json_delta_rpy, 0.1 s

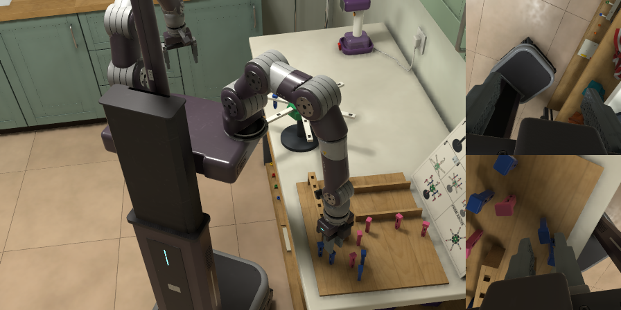R -74 -500 101, 0 0 -100, -85 52 0, 26. L 412 219 274, 0 0 -100, 64 -77 0, 94. Base. Camera -1031 -707 1363, 65 34 -68, 40 -91 -7

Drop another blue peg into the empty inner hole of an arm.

{"right": {"position": {"x": 0.1, "y": -0.2, "z": -4.4}, "rotation": {"roll": 0.0, "pitch": 0.0, "yaw": -0.5}}}
